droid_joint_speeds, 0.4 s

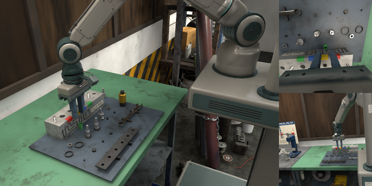R joints -39 53 4 83 -4 43 44, 506 409 83, -1 -1 -100, 0 100 -1, 25. Torso joints 592. Base. Camera -16 968 556, 40 -79 -47, -89 -45 0

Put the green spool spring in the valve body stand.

[0.00, 0.04, 0.00, 0.00, 0.00, -0.04, 0.00, 0.77, 0.000, 0.000, 0.000, 0.000]
